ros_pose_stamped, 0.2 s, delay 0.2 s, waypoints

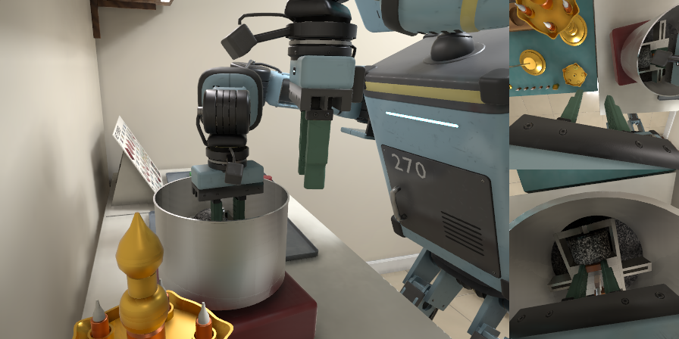R 523 -29 978, 0 1 -100, 100 3 0, 25. L 494 178 1147, 0 0 -100, -37 -93 0, 40. Base. Camera 699 511 1261, -37 -89 -28, -93 38 2
right_pose: {position: {x: 0.5229, y: -0.0293, z: 0.9781}, orientation: {x: -0.697, y: -0.717, z: -0.002, w: 0.003}}
right_gripper: {position: 0.0247}
left_pose: {position: {x: 0.4936, y: 0.1785, z: 1.1471}, orientation: {x: 0.982, y: -0.191, z: 0.002, w: 0.001}}
left_gripper: {position: 0.0404}
base: {forward: 0.0000, left: 0.0000, turn_left: 0.000}

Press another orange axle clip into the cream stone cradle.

right_pose: {position: {x: 0.5237, y: -0.0305, z: 0.9761}, orientation: {x: -0.698, y: -0.717, z: 0.000, w: 0.002}}
right_gripper: {position: 0.0347}
left_pose: {position: {x: 0.4934, y: 0.1782, z: 1.1468}, orientation: {x: 0.982, y: -0.190, z: 0.003, w: 0.002}}
base: {forward: 0.0001, left: -0.0001, turn_left: 0.000}
